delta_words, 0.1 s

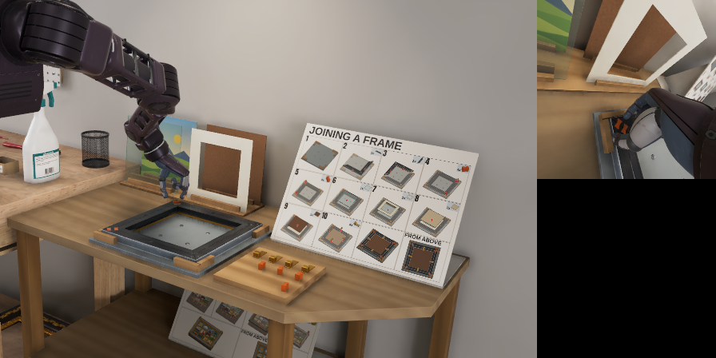R -214 543 1574, -6 100 -2, 97 6 22, 17, tips 13 19 104, 12 61 105, 6 36 62, -8 34 54, -18 33 49. Base. Camera 585, 2 29 96, 100 -6 0

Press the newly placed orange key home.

R left 11 down 1 near 3 tipnear 1 tipleft 6 open 1t500500500i500500500m500500500r500500501l500500500 B500500500
